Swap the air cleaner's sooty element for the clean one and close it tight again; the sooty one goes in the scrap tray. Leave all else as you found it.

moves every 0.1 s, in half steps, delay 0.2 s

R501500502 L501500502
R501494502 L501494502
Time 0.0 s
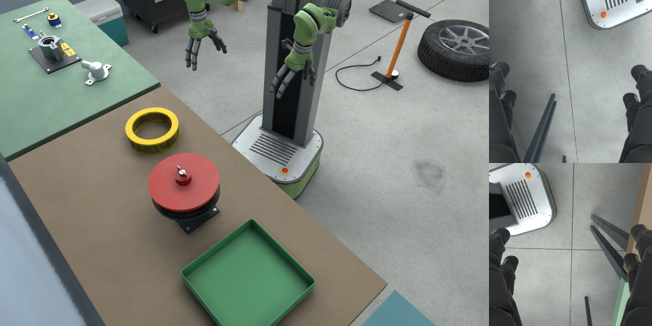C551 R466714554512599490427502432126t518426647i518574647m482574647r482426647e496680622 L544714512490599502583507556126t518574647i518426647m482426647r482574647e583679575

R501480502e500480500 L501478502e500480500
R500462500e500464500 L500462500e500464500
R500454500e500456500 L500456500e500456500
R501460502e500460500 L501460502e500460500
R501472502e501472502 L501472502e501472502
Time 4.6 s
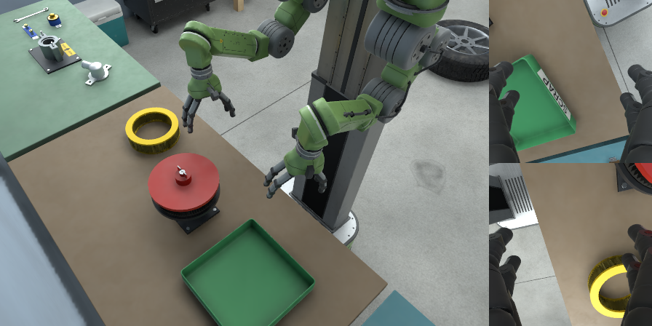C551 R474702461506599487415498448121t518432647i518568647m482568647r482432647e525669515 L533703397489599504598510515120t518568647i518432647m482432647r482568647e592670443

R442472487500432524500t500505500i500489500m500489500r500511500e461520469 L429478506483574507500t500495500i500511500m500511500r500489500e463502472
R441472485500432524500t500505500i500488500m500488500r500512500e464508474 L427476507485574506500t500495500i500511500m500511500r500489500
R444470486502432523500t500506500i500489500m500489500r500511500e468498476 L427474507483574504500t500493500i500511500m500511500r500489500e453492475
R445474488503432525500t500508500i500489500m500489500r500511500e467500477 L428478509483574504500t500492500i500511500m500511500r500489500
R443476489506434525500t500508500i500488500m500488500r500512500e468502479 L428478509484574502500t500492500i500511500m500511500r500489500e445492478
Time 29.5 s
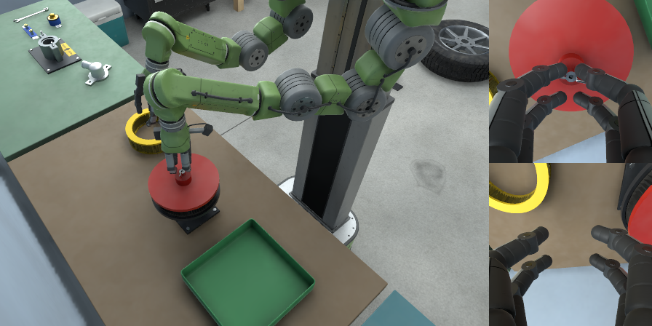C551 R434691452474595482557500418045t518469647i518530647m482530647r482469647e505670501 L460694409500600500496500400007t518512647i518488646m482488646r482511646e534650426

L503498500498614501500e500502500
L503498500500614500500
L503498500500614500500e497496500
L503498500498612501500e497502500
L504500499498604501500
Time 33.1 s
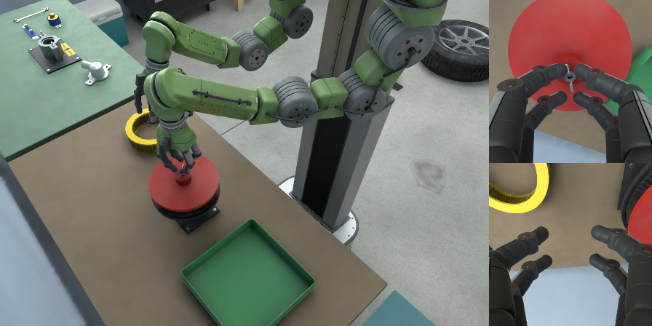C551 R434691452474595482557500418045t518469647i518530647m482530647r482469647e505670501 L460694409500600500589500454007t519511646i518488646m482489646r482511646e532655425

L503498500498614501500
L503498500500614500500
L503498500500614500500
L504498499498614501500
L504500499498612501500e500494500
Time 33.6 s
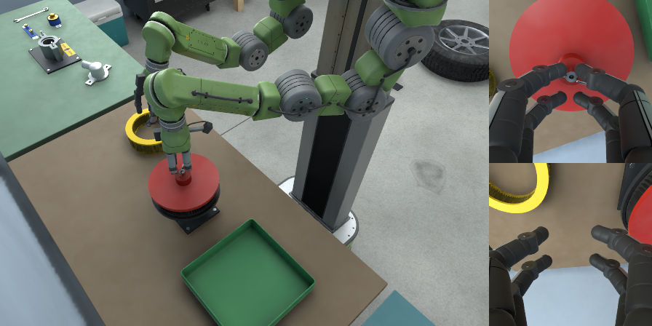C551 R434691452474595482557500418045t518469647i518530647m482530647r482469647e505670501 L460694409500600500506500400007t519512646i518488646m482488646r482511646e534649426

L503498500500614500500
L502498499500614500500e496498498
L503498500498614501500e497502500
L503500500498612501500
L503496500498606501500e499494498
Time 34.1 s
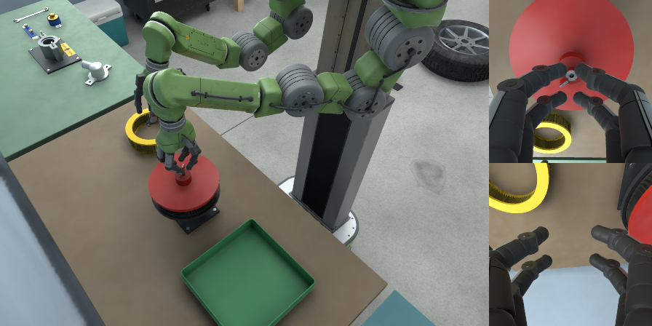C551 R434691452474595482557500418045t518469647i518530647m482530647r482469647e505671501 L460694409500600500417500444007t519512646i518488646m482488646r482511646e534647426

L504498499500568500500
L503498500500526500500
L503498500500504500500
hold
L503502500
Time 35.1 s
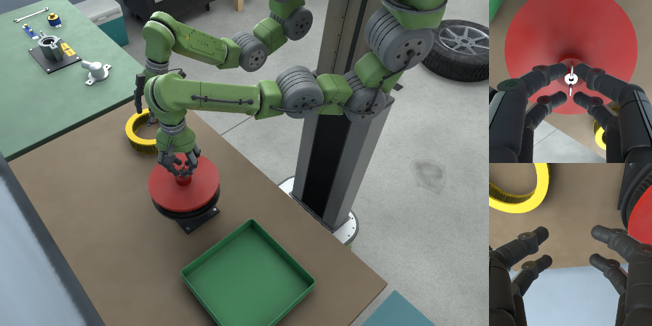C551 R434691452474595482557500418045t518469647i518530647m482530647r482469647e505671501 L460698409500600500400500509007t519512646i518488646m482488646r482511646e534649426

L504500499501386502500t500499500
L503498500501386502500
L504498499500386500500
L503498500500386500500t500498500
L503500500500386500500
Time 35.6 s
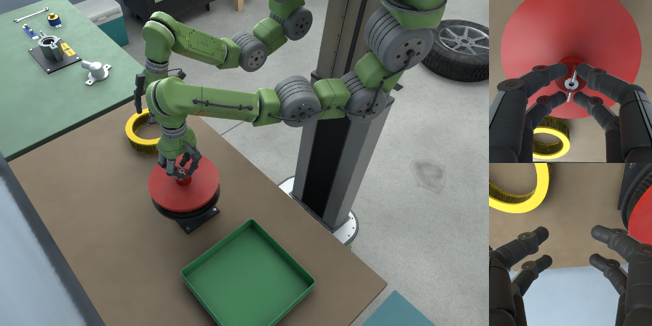C551 R434691452474595482557500418045t518469647i518530647m482530647r482469647e505671501 L460700409499600500432500427009t519513647i518488646m482488646r482511646e534655426

L503500500502386499500
L503500500502386499500t500497499e496508498
L503498500500386500500e499500498
L504498502500386500500m500500501e500498500
L504498502501386502500
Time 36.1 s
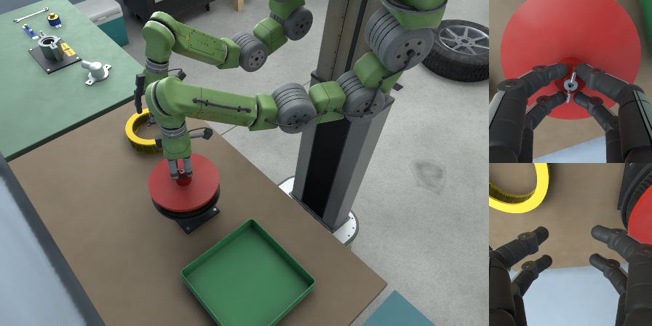C551 R434691452474595482557500418045t518469647i518530647m482530647r482469647e505671501 L460700408500600500528500404008t519513647i518488646m482488646r482511646e532660425

L503498500501386502500m500501500e496504498
Re499500498 L502498499500386500500e499494498
L503494500500394500500
L503478500500432500500
L503460500500480500500m500502499
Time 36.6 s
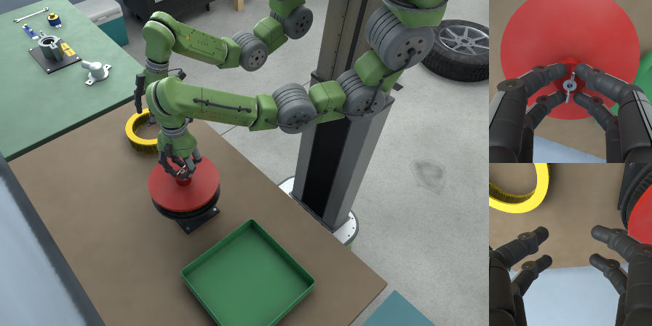C551 R434691452474595482557500418045t518469647i518530647m482530647r482469647e505671501 L460700409500600500597500475008t518512647i518488646m482487647r482511646e532660425

L503466498500542500500m500503499
L504486499500588500500t499500500m500501500
L504498499500610500500t500501500
L503500500500614500500
L503498500498614501500t500501500
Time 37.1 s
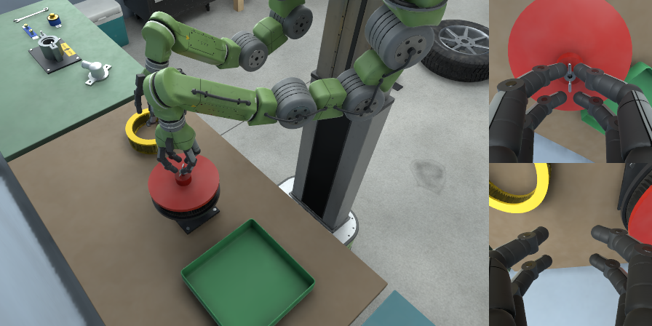C551 R434691452474595482557500418045t518469647i518530647m482530647r482469647e505671501 L460694409500600500596500473006t518510646i518488646m482489646r482511646e532655425

L503498500498614501500
L503498500500612500500
L503498500500614500500
L503498500500614500500
L504500499500614500500
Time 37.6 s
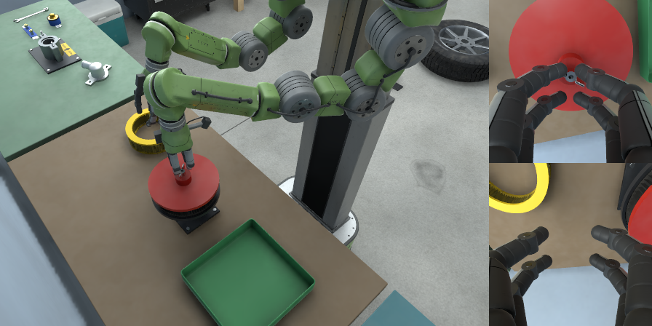C551 R434691452474595482557500418045t518469647i518530647m482530647r482469647e505671501 L460694409500600500527500404007t518512646i518488646m482488647r482511646e533651426

L503498500498612501500
L503498500498614501500e500498500
L503498500500614500500e497506500
L504500499500614500500
L503498500500614500500e499498498
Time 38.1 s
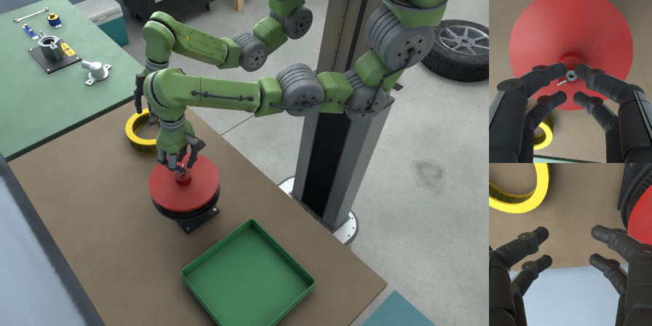C551 R434691452474595482557500418045t518469647i518530647m482530647r482469647e505671501 L460694409499600500431499427007t518512646i518488646m482488647r482511646e534646426

L503498500500606500500
L503498500498568501500
L503496500498526501500
hold
hold
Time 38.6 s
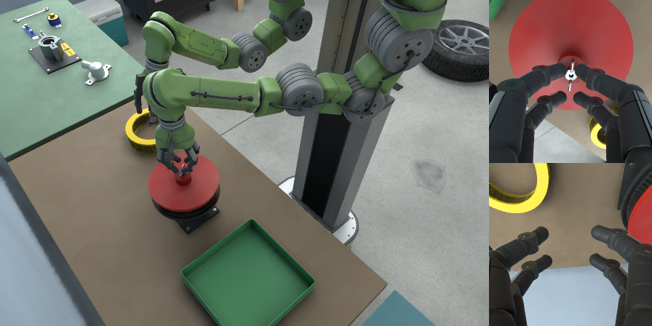C551 R434691452474595482557500418045t518469647i518530647m482530647r482469647e505671501 L460694409500600500400500509007t518512646i518488646m482488647r482511646e534646426

L503520500
L502538499501492502500
L504532499500454500500
L504510499500412500500
L503500500500390500500
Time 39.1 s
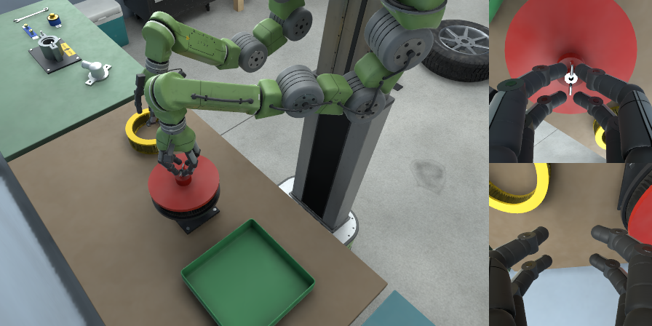C551 R434691452474595482557500418045t518469647i518530647m482530647r482469647e505671501 L460698409500600500400500509007t518512646i518488646m482488647r482511646e535648426

L503500500501386502500
L504500499501386502500t501499500
L504500499500386500500
L503500500502386499500t501498500
L503498500502386499500
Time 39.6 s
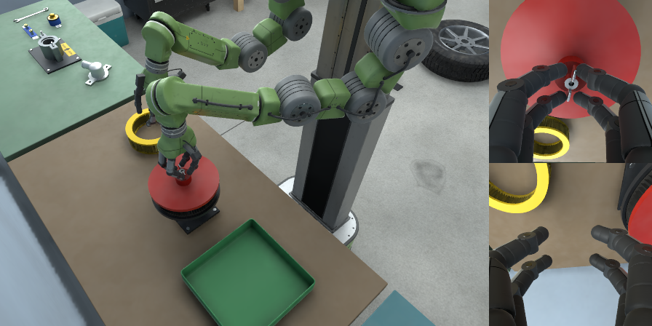C551 R434691452474595482557500418045t518469647i518530647m482530647r482469647e505671501 L460700409499600500432499427009t518513647i518488646m482488647r482511646e534655426

L503498500500386500500
L504498502500386500500t500498499e498508501
L504498502501388502500
L503498500501386502500e498502497
L503500500500386500500t499497498e498498497
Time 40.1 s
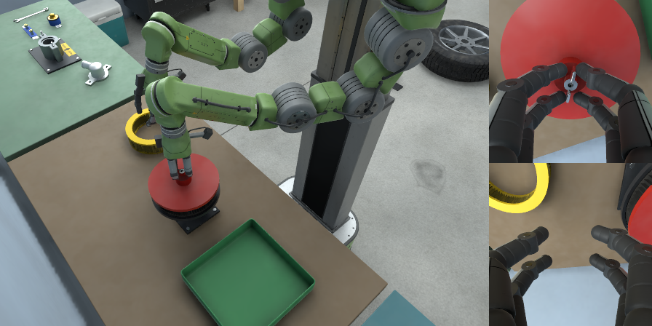C551 R434691452474595482557500418045t518469647i518530647m482530647r482469647e505671501 L460700409500600500528500404008t519513647i518488646m482488647r482511646e532659426

L503498500500386500500t499498499e498498497
L503498500500386500500m500501499e498502497
L503494500501394502500e498496497
L503476500501432502500
L504460499500480500500m500502499
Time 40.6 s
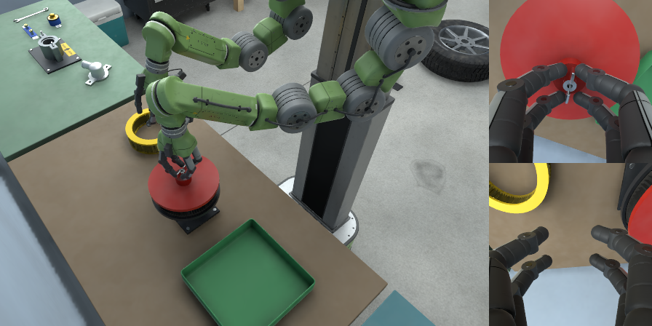C551 R434691452474595482557500418045t518469647i518530647m482530647r482469647e505671501 L460700409500600500597500475008t518512646i518488646m482487647r482511646e532660426

L504468499500540500500
L503486500500588500500t501500500m500501500
L503498500500610500500
L502498499500614500500
L502498499498614501500t500501500
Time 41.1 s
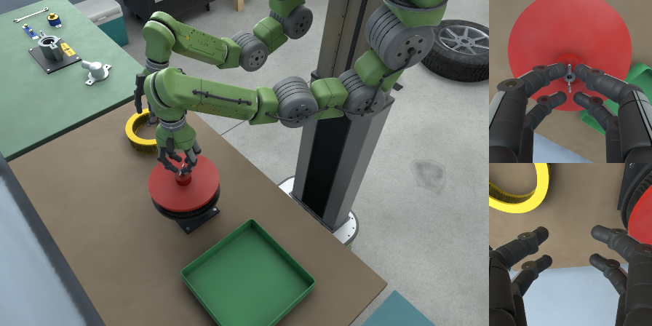C551 R434691452474595482557500418045t518469647i518530647m482530647r482469647e505671501 L460694409500600500596500473006t518511646i518488646m482488646r482511646e532655425

L503498500498614501500
L504500502500614500500
L504498499500612500500
L504498499498612501500
L503500500498614501500
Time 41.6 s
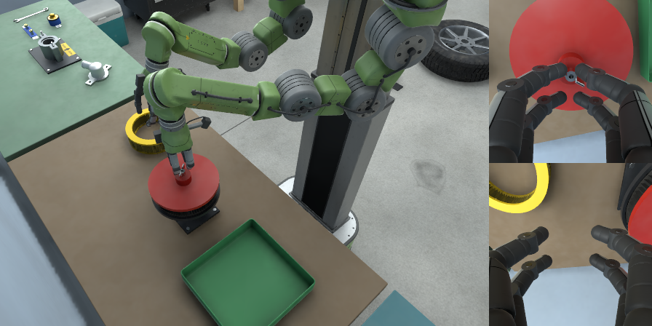C551 R434691452474595482557500418045t518469647i518530647m482530647r482469647e505671501 L460694409500600500526500404007t519512646i518488646m482488646r482511646e534649426

L503500500500614500500e497496500
L503498500500614500500e496502498
L503498500498614501500e497502500
L503496500498614501500e497500500
L504500499500614500500e497504500
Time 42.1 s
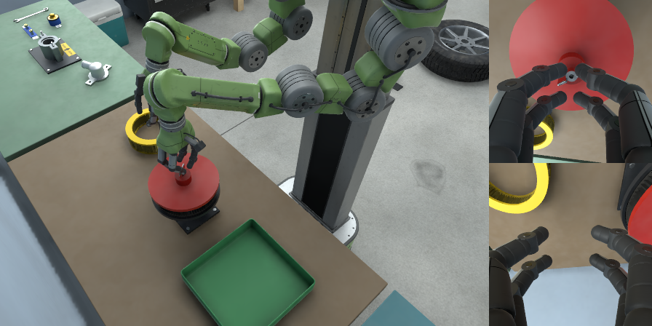C551 R434691452474595482557500418045t518469647i518530647m482530647r482469647e505671501 L460694409500600500431500428008t519512646i518488646m482488646r482511646e534647426

L503500500500606500500
L503498500498568501500
hold
hold
hold
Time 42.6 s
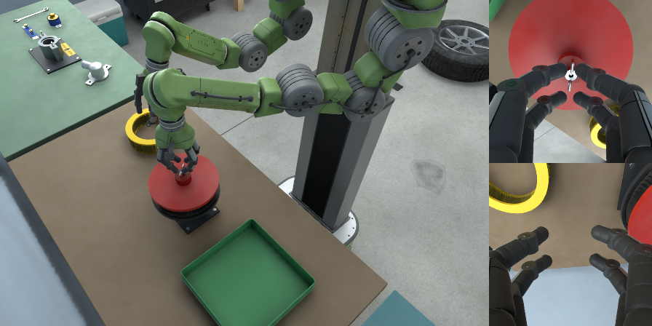C551 R434691452474595482557500418045t518469647i518530647m482530647r482469647e505671501 L460694409500600500400500510008t519512646i518488646m482488646r482511646e534646426

L503520500
L503538500
L504532499
L503510498500500500500
hold
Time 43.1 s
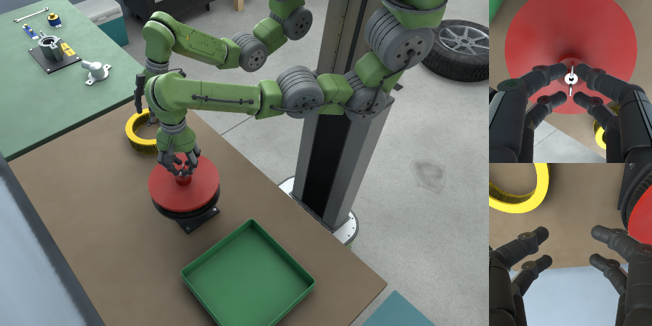C551 R434691452474595482557500418045t518469647i518530647m482530647r482469647e505671501 L460698409500600500401500511008t519512646i518488646m482488646r482511646e535649426

hold
Lt500498500i500502500m500502500r500498500
Lt500496500i500504500m500505500r500496500
hold
Lt500501500i500504500m500505500r500496500
Li500504500m500500499r500501500
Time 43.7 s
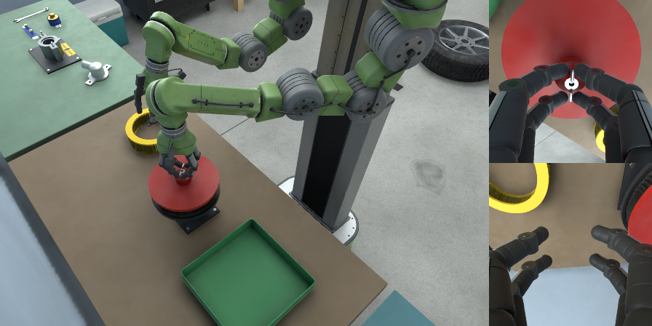C551 R434691452474595482557500418045t518469647i518530647m482530647r482469647e505671501 L460700408500600500401500511004t519511647i518491646m482491647r482510646e535649426

Lt500495498i500506498m500507497r500493497
Lt500484493i500519490m500521489r500480489
Lt500476487i500529480m500532480r500468480
L503498500500494500500t500475485i500532477m500534477r500466477
L503496500500460500500t500476486
L503496500500424500500i500531479
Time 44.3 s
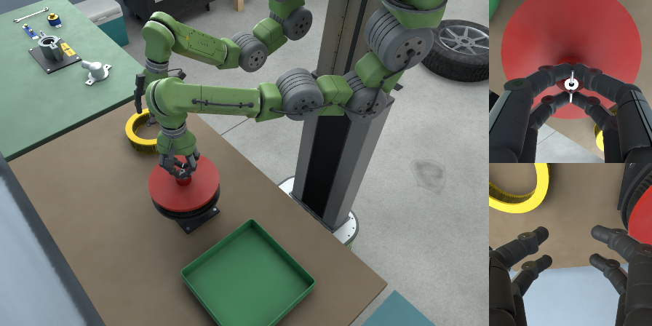C551 R434691452474595482557500418045t518469647i518530647m482530647r482469647e505671501 L460700408500600500401500511000t519509646i518495645m482494646r482507646e535649426

L503496500501404502500
L503496500501400502500r500467479
L503496500500400500500
L503496500500400500500
L504496499500400500500
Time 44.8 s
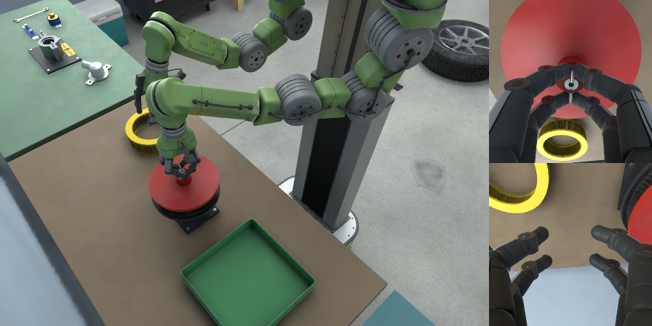C551 R434691452474595482557500418045t518469647i518530647m482530647r482469647e505671501 L460700409499600500418500442000t519508645i518495645m482494646r482507646e534654426

L504500499500400500500
L504500499500400500500
L504500499500402500500
L504500499502402499500e496506498
L506500501502400499500
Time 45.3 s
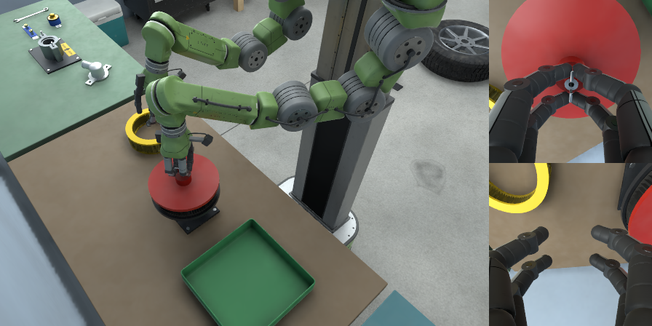C551 R434691452474595482557500418045t518469647i518530647m482530647r482469647e505671501 L460699409499600499495499400000t519508645i518495645m482494646r482507646e533659426

L506498501501400502500e498502497
L506498501501408502500
L506494501500442500500
L506492501500476500500
Le500480500
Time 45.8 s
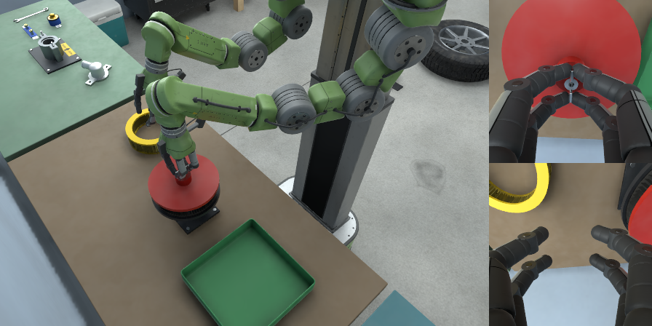C551 R434691452474595482557500418045t518469647i518530647m482530647r482469647e505671501 L460699408499600500572501431000t519508645i518495645m482494646r482507645e532660425

L506496501
hold
hold
L506488501
L506478501
L506472501
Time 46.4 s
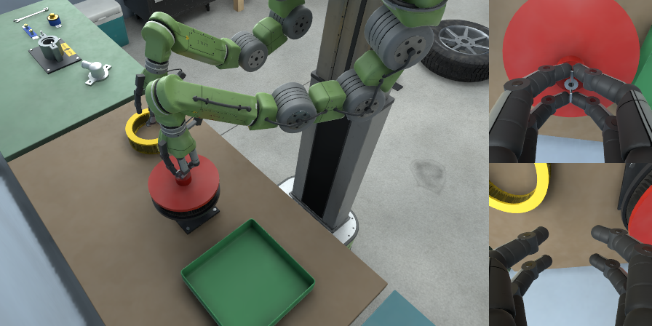C551 R434691452474595482557500418045t518469647i518530647m482530647r482469647e505671501 L460699408499600500576500435000t519508645i518495645m482494646r482507645e532659425

R508498497 L508474497500500500500
R517498476500494500500 L519478489500496500500
R530498452502486499500 L535482477500490503500
R545498429502480499500 L563490461499482506500
R557498414500478500500 L585498447497476507500
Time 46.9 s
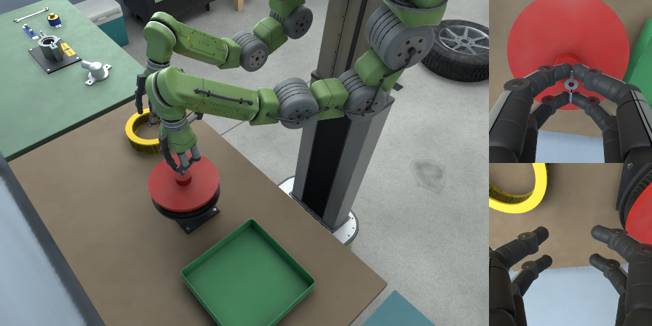C551 R435691450475595481558500419045t518469647i518530647m482530647r482469647e505671500 L461693408499600500576501435000t519508645i518495645m482494646r482507646e533656425

R564500406500476500500 L599504443497474507500
R564502406500474500500 L601510441496474505500
R559506407500474500500 L598514441496472505500
R556512409500474500500 L595518440496472505500
R550522421500476497500 L595520440496472505500
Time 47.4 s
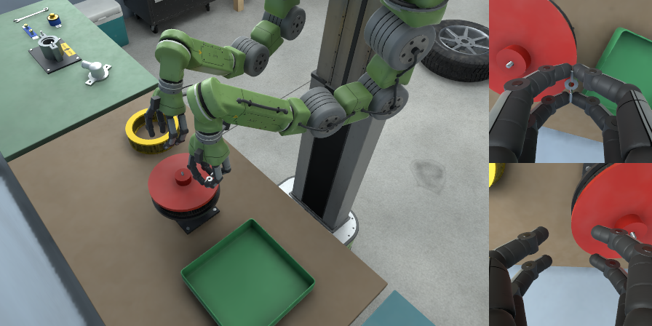C551 R449692428479595478573501432045t518469647i518530647m482531647r482469647e505670492 L482693395493600497588505452000t519508645i518495645m482494646r482507646e551663423

R541530437499480498500 L596522442495472503500
R525536463499486498500 L596522442495472503500
R511540485 L597524444493472505500
R503540498498496501500 L596526445493472505500
R501538502 L593528444493472505500
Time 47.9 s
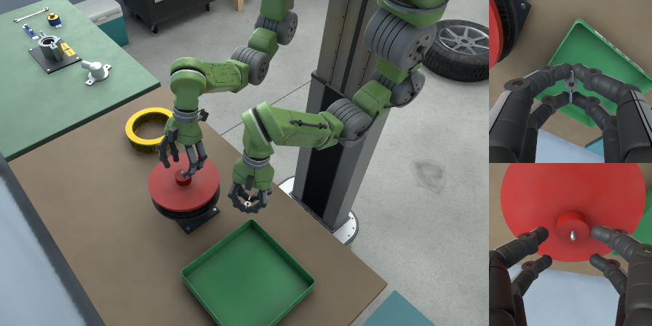C551 R460698409484596476585501447046t518469647i518531647m482531647r482469647e506671484 L506698379489599491596509475000t519508645i518495645m482494646r482507646e568672424

R501524504 L593528444492474503500
R500508503 L593528444492474503500
L593532444494472502500
L591534445494472502500
L588538448492472503500
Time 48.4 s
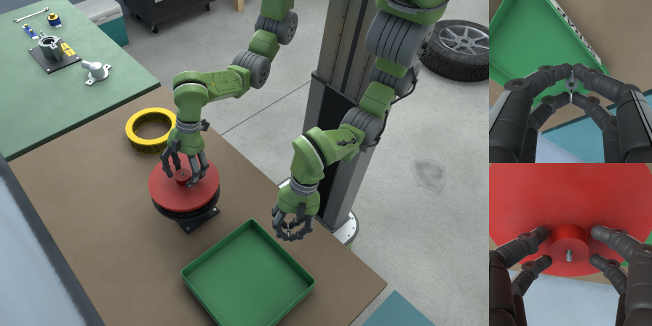C551 R460706409484596475586501449046t518469647i518531647m482531647r482469647e507676485 L530705363487598483599513499000t519508645i518495645m482494646r482507646e579682428

L580538451491474501500
L561538465493480500500
L538532478496486501500
L519520492496492501500
Le508462519
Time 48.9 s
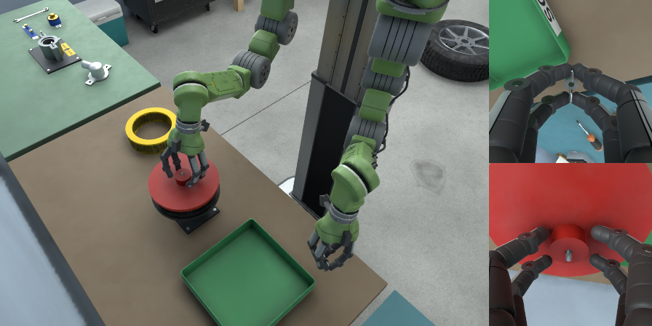C551 R460706408484596475586501449046t518469647i518531647m482531647r482469647e507676485 L552715350489596475596516520000t519508645i518495645m482494646r482507646e584689429

Le506458515
hold
hold
Le505458511
R501498504
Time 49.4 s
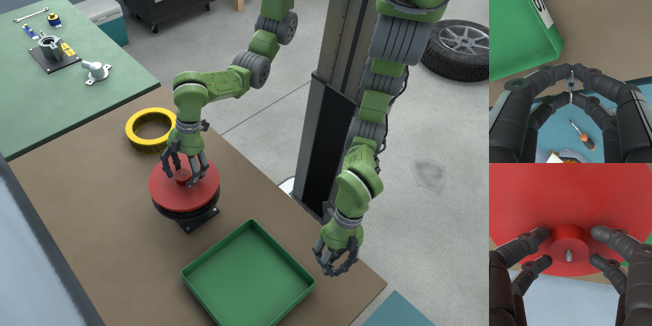C551 R460706409484596475586501449046t518469647i518531647m482531647r482469647e507676485 L554718348490596472596517524000t519508645i518495645m482494646r482507646e585691431

L498500504
Re501492502 Le505458514
L500498503
Le505458511
Le505458511
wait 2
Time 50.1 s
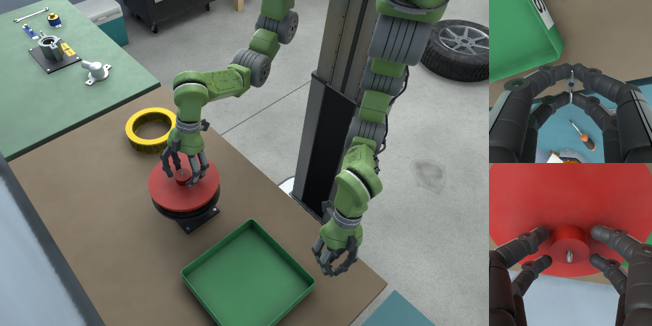C551 R460706409485596475586501449046t518469647i518531647m482531647r482469647e507675486 L553718348490596473596517524000t519508645i518495645m482494646r482507646e584691431

Rt500505500i500495500m500495500r500505500
hold
Rt500505500i500494500m500494500r500505500
Rt500505500i500494500m500494500r500505500
Rt500505500i500494500m500494500r500505500
Rt500505500i500494500m500494500r500505500
Rt500505500i500494500m500494500r500505500
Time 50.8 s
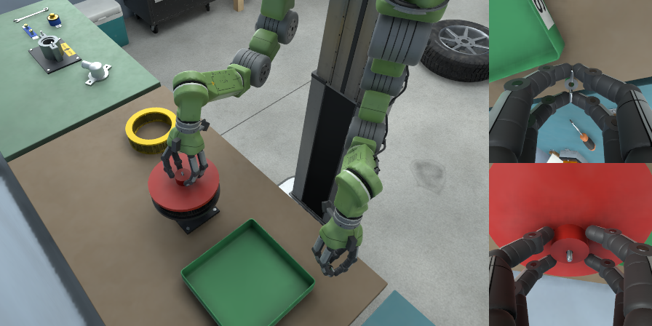C551 R460706409484596475586501449031t518476647i518523647m482523647r482475647e507675486 L553718348490596473596517524000t519508645i518495645m482494646r482507646e584691431

Rt500501499i500498499m500498499r500501499
Rt500508497i500489496m500489496r500511497
Rt500515494i500479491m500479491r500520492
Rt500519492i500474488m500473488r500527489
Rt500518493
R501488502m500475489
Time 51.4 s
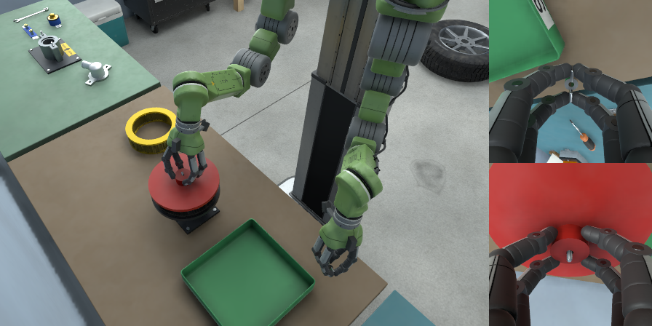C551 R460706409485596475586501449023t519480646i518519646m482519646r482479646e507675486 L553718348490596473596517524000t519508645i518495645m482494646r482507646e584691431

R501474502m500476489
R500458503500502500500r500524490
R500450503
R490434507500506500500
R474418511500510500500
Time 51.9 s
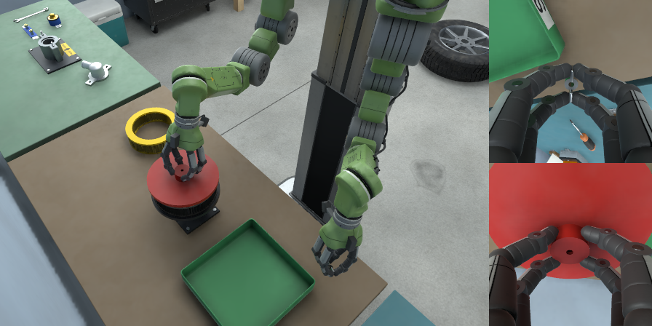C551 R460700409484596476585501448022t519481646i518519646m482518646r482480646e506673485 L553718348490596473596517524000t519508645i518495645m482494646r482507646e584691431

R451416517498510501500
R428432523500510500500
R410458529500512500500 Lm500534476
R400484531500512500500
R400510531500512500500
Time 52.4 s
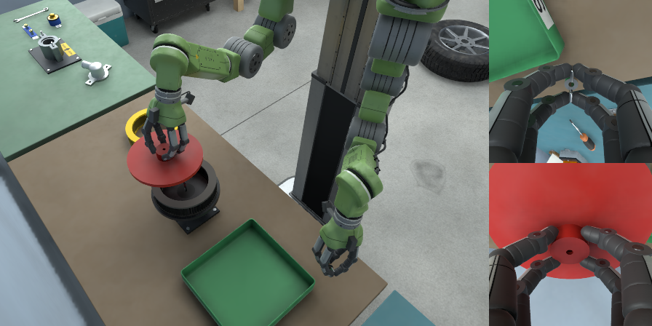C551 R448682412483596477581500441022t519481646i518519646m482518646r482480646e500662481 L554718348490596473596517524000t519508645i518495645m482494646r482507646e584691431

R404530531498512501500
R410548529500512503500
R419560528500512503500
R427572525498512501500
R435582522498512501500
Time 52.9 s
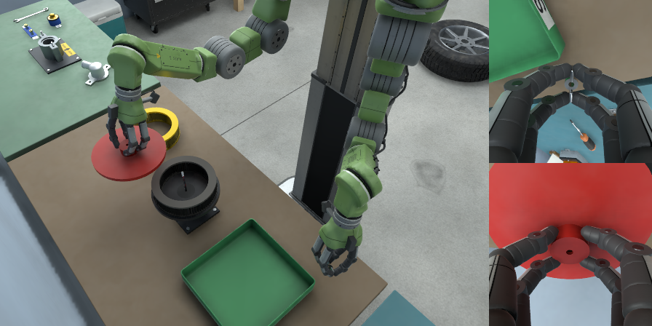C551 R422689420481596479574500433022t519481646i518519646m482518646r482480646e487661480 L553718348490596473596517523000t519508645i518495645m482494645r482507646e585691431

R445590519500512503500e482526505
R457594516500512503500e489524508
R466598511498512501500
R474604508498512501500
R485602506500512503500
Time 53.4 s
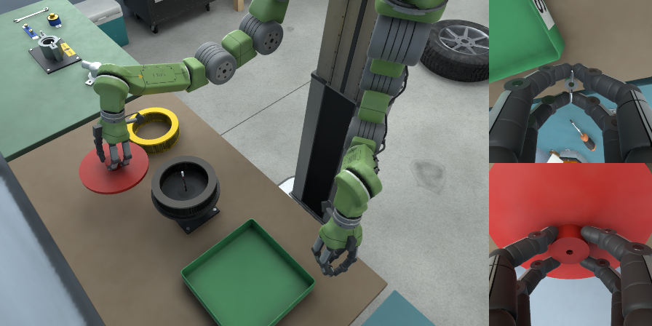C551 R407712425479596481566500425022t519481646i518519646m482518646r482480646e481667482 L553718348490596472596517524000t519508645i518495645m482494645r482507646e585691431

R493594505500510503500t498517493i501474489m501477490r501524489
R498574501498508501500
R503552500
R504528499i501474489m501477490r501524490
R506510501i501474489m501477490r501524490
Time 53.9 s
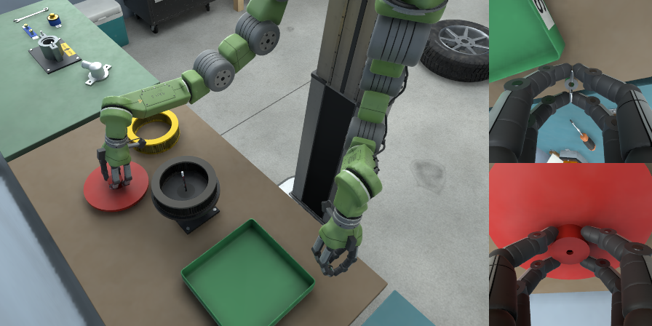C551 R403736426477596483559500420022t519481646i518519646m482518646r482480646e480674482 L553718348490596473596517524000t519508645i518495645m482494645r482507646e585691431

Ri501475489m501476490r501524490
Ri501475488m501476489r501524489
R503500500i501475488m501476489r501524489
R502502499t500509497i501487495m501487495r501513495
Rt500501500i500500501m500499500r500501500
Rt500499500i500501500m500501500r500499500
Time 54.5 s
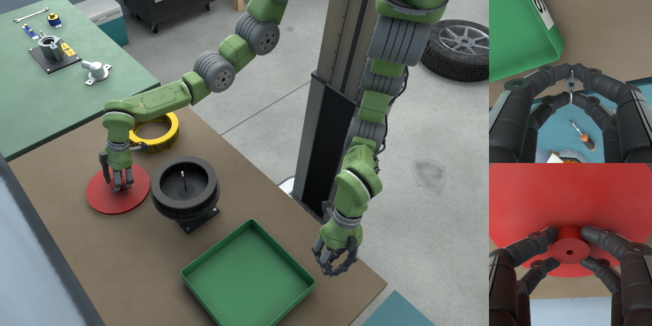C551 R403738426477596483559500420023t519481646i518519646m482518646r482480646e480675482 L553718348490596473596517524000t519508645i518495645m482494645r482507646e584691431

R502502503t500498500i500501500m500501500r500499500
Rt500498500i500502500m500501500r500498500
Rt500497500i500502500m500502500r500498500
Rt499491500i500510500m500510500r500491500
Rt499489500i500513500m500512499
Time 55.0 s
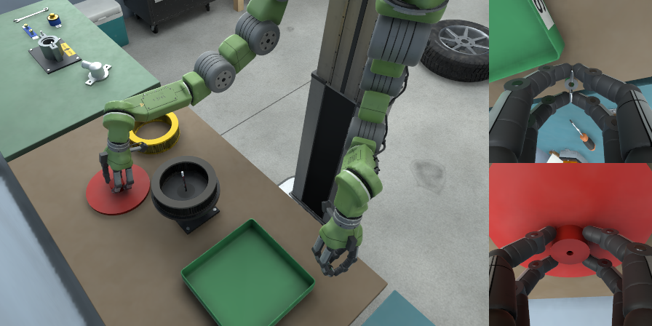C551 R403738426477596483559500420027t519478646i518521646m482521647r482477646e480675482 L553718348490596473596517524000t519508645i518495645m482494645r482507646e584691431

R501500502t499489500i500513501m500508500r500494500
Rt500494500i500511501m500503500
R501488502t500501500i500508501
R501466502 Li500530480
R503440500500498503500t500503500i500499500
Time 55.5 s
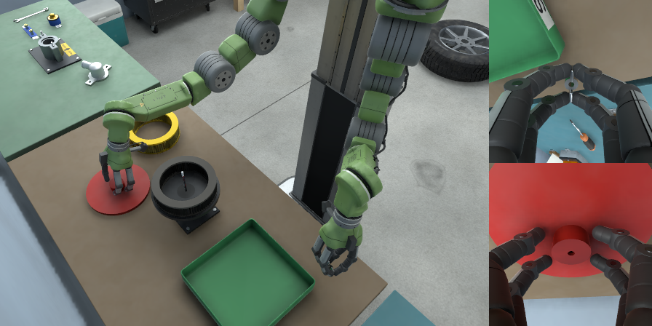C551 R403738426477596483559500420052t518465646i518533646m482531647r482469647e480675482 L553718348490596472596517524000t519508645i518495645m482494645r482507646e584691431

R507422500500496503500i500495500
R518410502498492504500
R532402500495490503500i500496500
R550406499495488503500
R568416496495488503500
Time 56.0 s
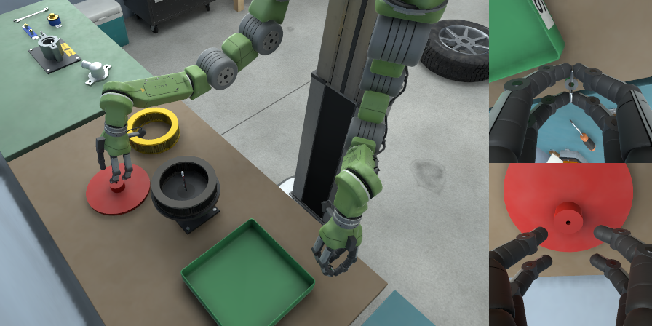C551 R405720426475595481563501422048t518468646i518533647m482531647r482469647e482673483 L553718348490596473596517524000t519508645i518495645m482494645r482507646e584691431

R583432493497488502500
R596448491497488502500
R604468491495488503500
R607488493495488503500
R599508494497490502500
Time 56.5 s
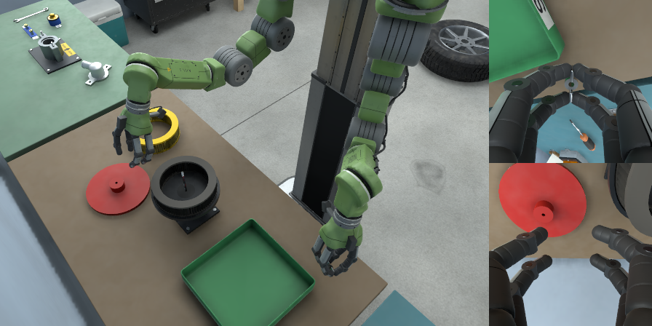C551 R425702423474593474570500429047t518468646i518531647m482531647r482469647e493674487 L553718348490596473596517524000t519508645i518495645m482494645r482507646e584691431

R577526495497492502500
R551538496498492501500
R523544498
R507544500
R501542502
